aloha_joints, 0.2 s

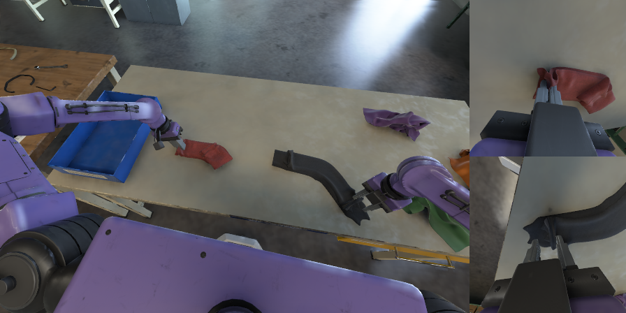R joints 115 95 50 129 -73 -94 -62, 357 -365 886, 0 1 -100, 80 60 0, 34. L joints 118 61 30 103 -51 -53 42, 470 314 838, 3 -27 -96, 12 -95 27, 6. Torso joints 767. Base. Head 12 60. Camera 115 13 1466, 49 10 -87, 20 -98 0
[2.060, 1.066, 0.532, 1.794, -0.899, -0.917, 0.730, 0.07, 1.999, 1.654, 0.867, 2.256, -1.274, -1.647, -1.087, 0.37, 0.767, 0.000, 0.000, 0.000, 0.202, 1.052]

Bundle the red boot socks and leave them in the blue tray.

[2.057, 1.065, 0.533, 1.792, -0.897, -0.916, 0.727, 0.04, 1.997, 1.666, 0.865, 2.251, -1.280, -1.653, -1.096, 0.37, 0.767, 0.000, 0.000, 0.000, 0.202, 1.051]
